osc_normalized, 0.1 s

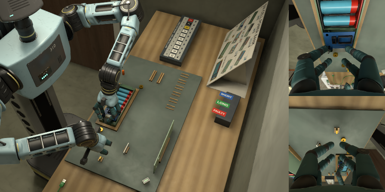R 458 -158 104, -5 31 -95, -99 -14 1, 12, tips 19 -14 131, 19 14 131, -19 14 131, -19 -14 131. L 385 -8 70, 0 -29 -96, 100 8 -2, 39, tips 19 27 131, 19 -28 131, -19 -21 130, -19 21 130. Base. Camera 890 -574 1199, -29 52 -80, 87 49 0

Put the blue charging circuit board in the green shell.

[0.000, 0.000, 0.000, 0.000, 0.000, 0.000, 0.79, 0.000, 0.000, 0.000, 0.000, 0.000, 0.000, 0.000, 0.000, 0.000, 0.000, 0.000, 0.000, -0.002, -0.002, -0.011, 0.000, 0.000, 0.000, 0.57, 0.000, 0.000, 0.000, 0.000, 0.000, 0.000, 0.000, 0.000, 0.000, 0.000, 0.000, 0.000, 0.000, 0.000, 0.000]
